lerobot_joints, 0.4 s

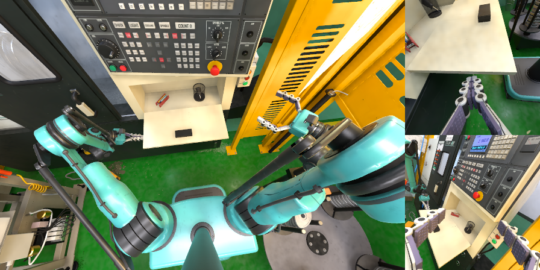R joints 63 10 148 86 105 76, 373 -301 1224, 74 67 -7, 66 -71 22, 116. L joints 36 71 160 46 105 -105, 526 315 804, 19 -71 -68, -97 -26 0, 0. Torso joints 226. Camera 37 -7 1713, 45 -6 -89, -14 -99 0
{"right_j1.pos": 62.8, "right_j2.pos": 9.5, "right_j3.pos": 148.3, "right_j4.pos": 85.8, "right_j5.pos": 104.7, "right_j6.pos": 76.0, "right_grip.pos": 100, "left_j1.pos": 35.5, "left_j2.pos": 71.3, "left_j3.pos": 159.9, "left_j4.pos": 45.5, "left_j5.pos": 104.9, "left_j6.pos": -104.6, "left_grip.pos": 0, "t1.pos": 225.7}

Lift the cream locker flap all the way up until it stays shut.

{"right_j1.pos": 62.8, "right_j2.pos": 9.6, "right_j3.pos": 148.4, "right_j4.pos": 85.9, "right_j5.pos": 104.8, "right_j6.pos": 76.0, "right_grip.pos": 100, "left_j1.pos": 31.8, "left_j2.pos": 76.1, "left_j3.pos": 163.8, "left_j4.pos": 45.8, "left_j5.pos": 102.2, "left_j6.pos": -102.0, "left_grip.pos": 0, "t1.pos": 225.8}
